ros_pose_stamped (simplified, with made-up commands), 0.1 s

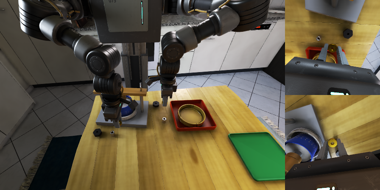R 533 -26 867, 1 0 -100, 100 -8 1, 29. L 403 189 864, 0 0 -100, -100 7 0, 29. Base. Camera 871 103 1324, -75 -4 -66, -3 100 -3
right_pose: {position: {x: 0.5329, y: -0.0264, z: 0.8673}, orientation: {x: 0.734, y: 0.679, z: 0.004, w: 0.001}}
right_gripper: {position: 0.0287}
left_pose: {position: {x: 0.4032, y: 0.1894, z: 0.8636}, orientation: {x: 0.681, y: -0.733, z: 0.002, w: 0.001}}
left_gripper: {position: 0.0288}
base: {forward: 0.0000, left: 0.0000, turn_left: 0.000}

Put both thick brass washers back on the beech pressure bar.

right_pose: {position: {x: 0.5107, y: -0.0407, z: 0.9211}, orientation: {x: 0.734, y: 0.680, z: 0.001, w: -0.001}}
right_gripper: {position: 0.0227}
left_pose: {position: {x: 0.4122, y: 0.1750, z: 0.9173}, orientation: {x: 0.680, y: -0.733, z: -0.001, w: 0.002}}
left_gripper: {position: 0.0210}
